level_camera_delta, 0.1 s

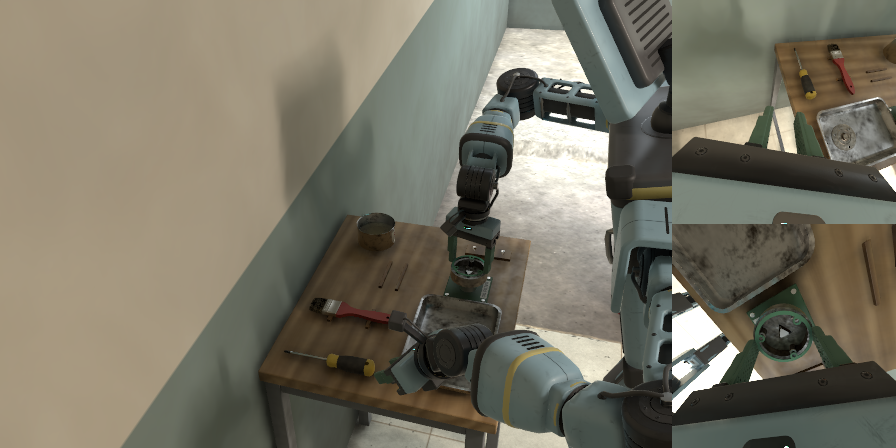R 242 972 1206, -2 100 -2, -82 0 57, 75. L 35 874 800, -51 71 49, 69 0 72, 30. Base. Camera 1053, -4 57 82, 100 7 0

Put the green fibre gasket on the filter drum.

R500501500501500500499 L500500500500500500500 B500500500
